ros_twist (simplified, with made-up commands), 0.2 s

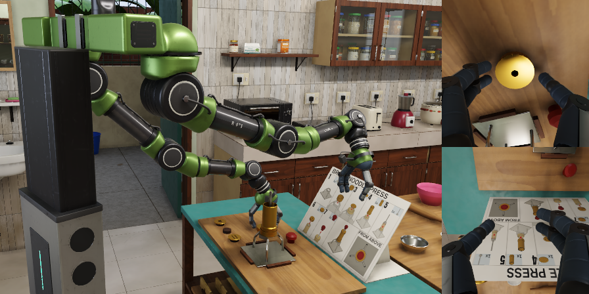R 725 -376 279, -11 4 -99, 28 96 1, 61, tips 0 -40 145, 12 39 146, -12 38 146. L 696 -23 46, 0 0 -100, 69 -73 0, 70, tips 0 44 146, 12 -43 147, -12 -43 147. Base. Camera -526 -1037 774, 67 70 -25, 73 -69 2

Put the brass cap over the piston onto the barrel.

right_twist: {linear: {x: 0.000, y: 0.000, z: 0.000}, angular: {x: 0.00, y: 0.00, z: 0.00}}
right_gripper: {position: 0.062}
right_thumb: {thumb_x: 0.000, thumb_y: 0.000, thumb_z: 0.000}
right_index: {index_x: 0.000, index_y: 0.000, index_z: 0.000}
right_middle: {middle_x: 0.000, middle_y: 0.000, middle_z: 0.000}
left_twist: {linear: {x: 0.000, y: -0.001, z: -0.032}, angular: {x: 0.00, y: 0.00, z: 0.00}}
left_gripper: {position: 0.061}
left_thumb: {thumb_x: 0.000, thumb_y: -0.014, thumb_z: 0.000}
left_index: {index_x: 0.000, index_y: 0.013, index_z: 0.000}
left_middle: {middle_x: 0.000, middle_y: 0.014, middle_z: 0.000}
cmd_vel: {linear: {x: 0.000, y: 0.000}, angular: {z: 0.00}}
